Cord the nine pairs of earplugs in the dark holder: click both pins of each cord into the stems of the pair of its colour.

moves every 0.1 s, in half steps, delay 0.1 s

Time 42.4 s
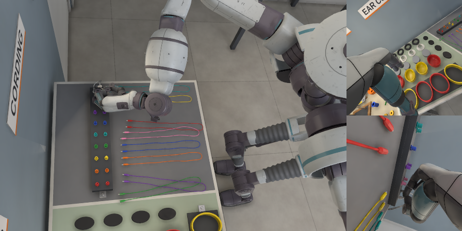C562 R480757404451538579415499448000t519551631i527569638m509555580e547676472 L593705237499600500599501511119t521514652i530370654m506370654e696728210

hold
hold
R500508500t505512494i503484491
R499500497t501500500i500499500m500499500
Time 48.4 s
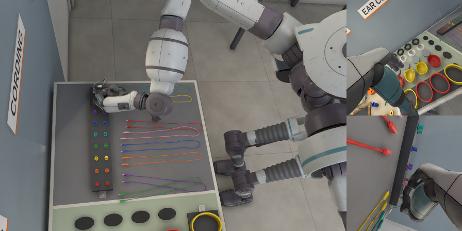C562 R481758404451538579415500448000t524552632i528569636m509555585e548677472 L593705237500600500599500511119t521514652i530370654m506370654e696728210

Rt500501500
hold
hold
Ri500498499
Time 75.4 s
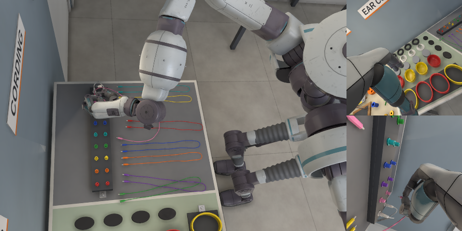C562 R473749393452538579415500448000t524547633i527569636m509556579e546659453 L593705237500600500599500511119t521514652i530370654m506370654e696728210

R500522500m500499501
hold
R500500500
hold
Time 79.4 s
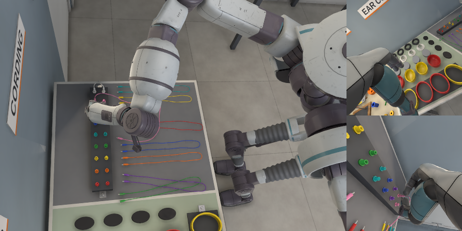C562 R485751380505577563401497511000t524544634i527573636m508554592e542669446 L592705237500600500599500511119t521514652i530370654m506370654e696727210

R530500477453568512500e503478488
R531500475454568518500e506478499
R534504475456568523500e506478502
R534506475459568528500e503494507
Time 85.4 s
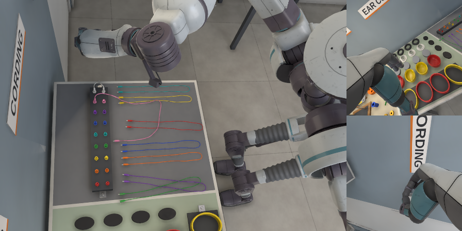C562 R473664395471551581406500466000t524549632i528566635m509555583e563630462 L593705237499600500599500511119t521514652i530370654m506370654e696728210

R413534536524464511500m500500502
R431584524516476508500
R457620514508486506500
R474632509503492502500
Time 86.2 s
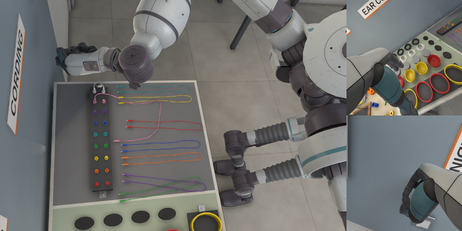C562 R457704401452537579414500448000t524549632i528566635m509555585e555651470 L593705237500600500599500511119t521514652i530370654m506370654e696728210

R525628495
R536622490
R556610485
R569594479e483528479
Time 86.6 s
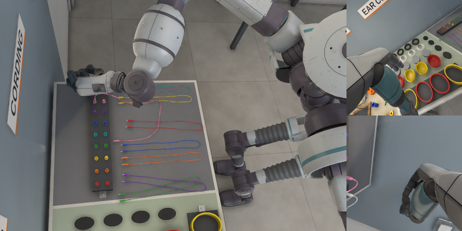C562 R464729399452538579415500448000t524549632i528566635m509555585e550662468 L592705237500600500599500511119t521514652i530370654m506370654e696728210

R573578477e486512474
R568566478
R554562484
R537558488
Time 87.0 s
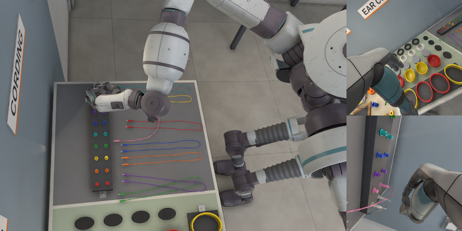C562 R479746395451537579415500448000t524549632i528566635m509555585e547666463 L593705237500600500599500511119t521514652i530370654m506370654e696727210

R523548491
R515538496
R508520498
hold
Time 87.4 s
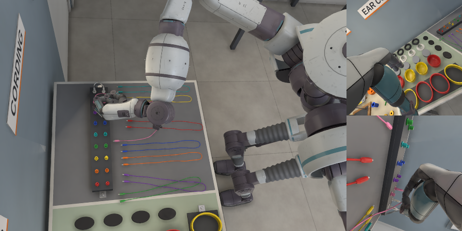C562 R482752394452537579415500448000t524549632i528566635m509555585e545670461 L592705237500600500599500511119t521514652i530370654m506370654e696727210

R500500500
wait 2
Rt501500500i500501499m500499502
R500498500t500497501i499505500m500499504
Rt500494501i499508500m500499505
Rt500494501m500499504
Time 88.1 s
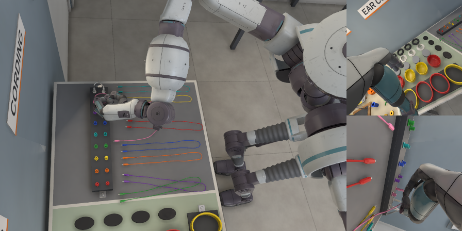C562 R482752394452538579415500448000t524546633i527570635m509554589e545670461 L593705237500600500599500511119t521514652i530370654m506370654e696727210

Ri499505500m499500503
Rt500498500i500502500m499501503
hold
R501498498
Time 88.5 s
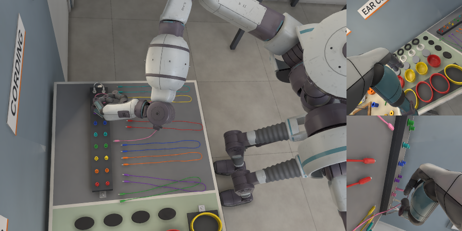C562 R482752394452538579415500448002t524542633i527575635m508554593e545670461 L592705237500600500599500511119t521514652i530370654m506370654e696727210

R504490491498502499500
R511480481497504498500
R513478473487518494500
R514486468476532489500
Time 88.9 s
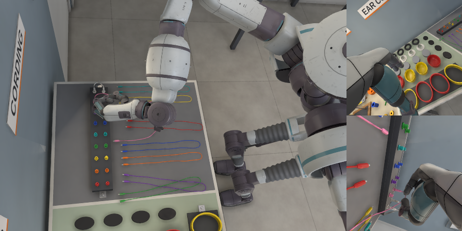C562 R484749390460544580410499455002t524542633i527575635m508554593e544669459 L593705237500600500599500511119t521514652i530370654m506370654e696727210

R512494467466546487500
R511500469458556487500e488512463 Le500500500
R513502470452562489500e493488459 Le500500500
R517500468447566496500e500472468
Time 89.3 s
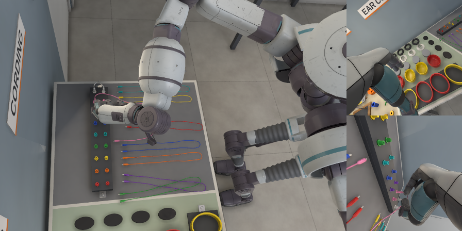C562 R488750384491567574401500489002t524542633i527575635m508554593e542671452 L592705237500600500599500511119t521514652i530370654m506370654e696727210

R520500467446568502500e500482478
R518500469447568508500e503478488
R520502470447568515500e503488502
R524500468449568521500e506482506
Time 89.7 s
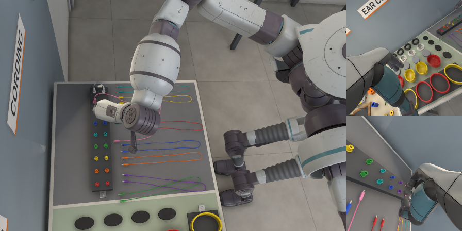C562 R493751375515590540407499537002t524542633i527575635m508554593e543667449 L592705237500600500599500511119t521514652i530370654m506370654e696727210

R527506467452568528500e503494509
R527506467456568533500e501506510
R528508466460568538500
R528510466467566543500e497496476
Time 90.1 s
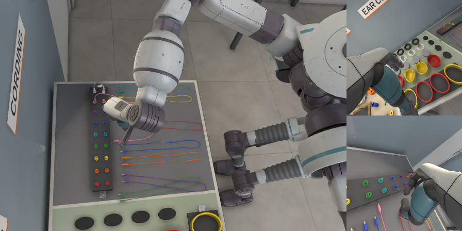C562 R498753367503600503436500577002t524542633i527575635m508554593e543668451 L593705237500600500599500511119t521514652i530370654m506370654e696728210

R529514464474564543500e496486456
R529514464478560543500e496482442
R524520468486552539500e495486432
R518520473492544533500e495494429
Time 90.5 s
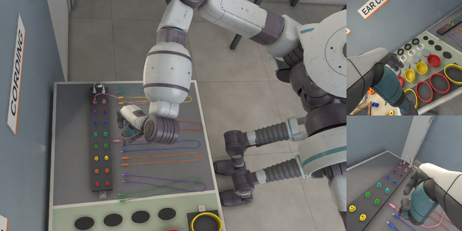C562 R503756359471595492474500596002t524542633i527575635m508554593e542665440 L593705237500600500599500511119t521514652i530370654m506370654e696727210

R511522481496532524500e493508445
R509526487497520515500e493516467
R503520495498510506500
hold
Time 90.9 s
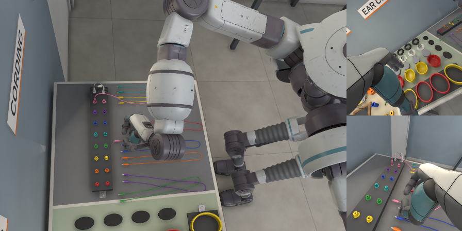C562 R504760356458591496490500600002t524542633i527575635m508554593e541667431 L592705237500600500599500511119t521514652i530370654m506370654e696727210

hold
hold
R491500499
R479504498500502500500
R473510497
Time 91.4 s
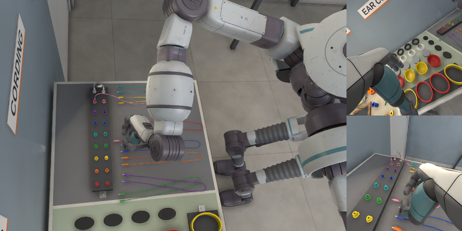C562 R503760356458591496490500600002t524542633i527575635m508554593e541668431 L593705237500600500599500511119t521514652i530370654m506370654e696727210

R473516497500502500500
R482522498
R493526500
R500524500
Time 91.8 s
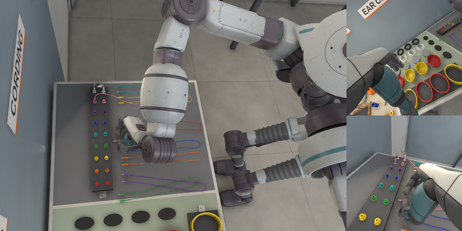C562 R498764356458591496492500600002t524542633i527575635m508554593e540671430 L592705237500600500599500511119t521514652i530370654m506370654e696727210

R500518500t500502500i500498500
R500512500t500506500i500495500
hold
R500502500i500495500
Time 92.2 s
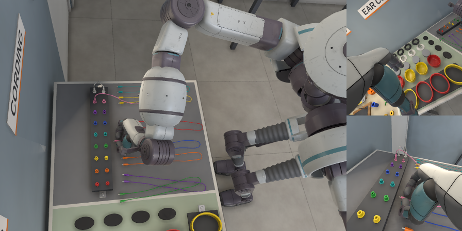C562 R498768356458591496492500600000t524546633i527572635m508554593e539673429 L592705237500600500599500511119t521514652i530370654m506370654e696727210

Rt500503500i501495500
Rt500503500i501495500
Rt500500499i500499499
Rt500502498i500498498m500500498
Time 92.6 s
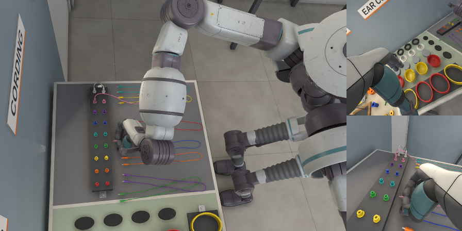C562 R498768356458591496492500600000t524548634i528568637m508554593e539673429 L593705237500600500599500511119t521514652i530370654m506370654e696727210

Rt501504497i501496496m501499496
Rt500502498i500498498
Rt500501499m500500496
Ri500498499m500500496
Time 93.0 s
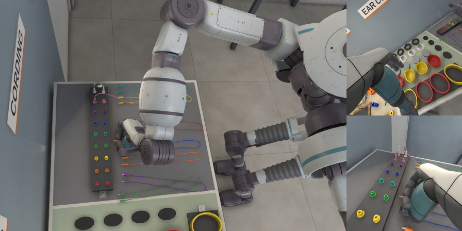C562 R498768356458591496492500600000t524548633i527569635m509554589e539673429 L593705237500600500599500511119t521514652i530370654m506370654e696727210

Rm500500496
R500496500t500502499m500500496
R500484500m500500497
R499468502i501497498m500501497
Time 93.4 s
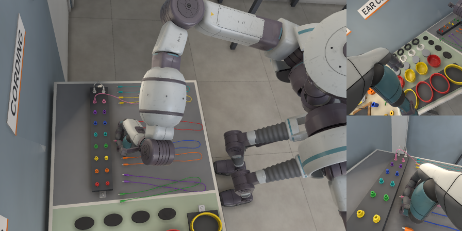C562 R498767356458591496492500600000t524548633i527569635m509554584e540672429 L592705237500600500599500511119t521514652i530370654m506370654e696727210

R499454502499496497500t501503499
R497440505501488491500m500501498
R492426509503478481500
R486408514507464471500e521438548
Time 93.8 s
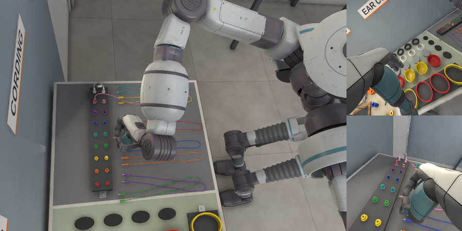C562 R498757357462592495486500599000t524548633i528569635m509555582e542665434 L592705237500600500599500511119t521514652i530370654m506370654e696727210

R482396519511452462500e526432554
R480386523516442458500e529434551
R478384522523438455500e529438536
R478384519529434457500t500504498i500496498m500500499e528440516
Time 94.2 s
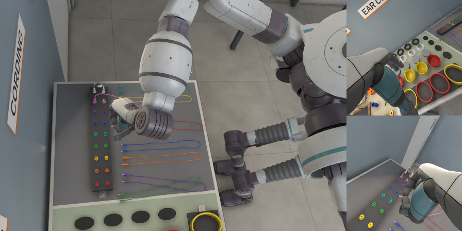C562 R495735361491599496452499588000t525548633i528569635m509555581e547651444 L593705237500600500599500511119t521514652i530370654m506370654e696727210

R477384520535432458500i500495498m500500498
R476382525539432463500t501505498
R476382529544432470500t501506498i501494497
R475384537548432475500t501507497i501493496m500501499
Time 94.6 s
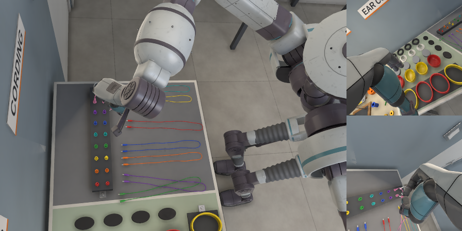C562 R491710367515596523417500555000t524548633i527568635m509555580e553639443 L592705237500600500599500511119t521514652i530370654m506370654e696727210

R477388542549434480500e538436497
R477390549549436487500
R477394557549438495500
R473400562546440500500e531470554
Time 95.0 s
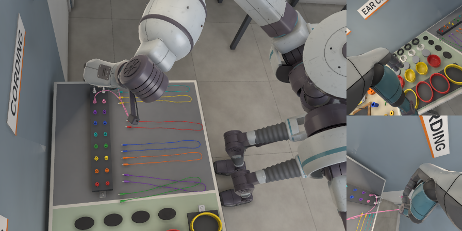C562 R486686377507579561401500511000t524548633i527568635m509556579e561627445 L592705237500600500599500511119t521514652i530370654m506370654e696727210

R464408568545442504500e515502578
R450420568543444507500e503528589
R428440565541448511500e501538585
R414472556534454513500e501536570
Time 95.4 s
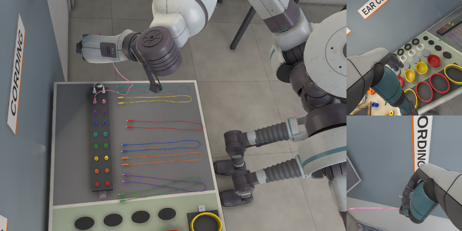C562 R476666392475556579405500470000t524548633i527568635m509556579e563630462 L593705237499600500599500511119t521514652i530370654m506370654e696727210

R412530542525466512500
R426580528518476509500
R450618517511486505500
R472634510505492503500
